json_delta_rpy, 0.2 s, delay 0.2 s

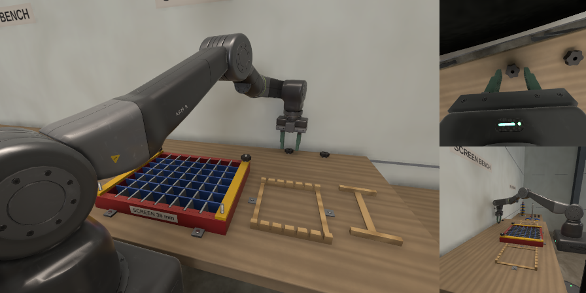R 782 -295 32, 7 -1 -100, -16 -99 0, 48. Base. Camera -61 -279 345, 88 30 -36, 31 -95 -2

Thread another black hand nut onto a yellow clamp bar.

{"arm": {"position": {"x": -0.3, "y": -0.7, "z": -1.4}}}
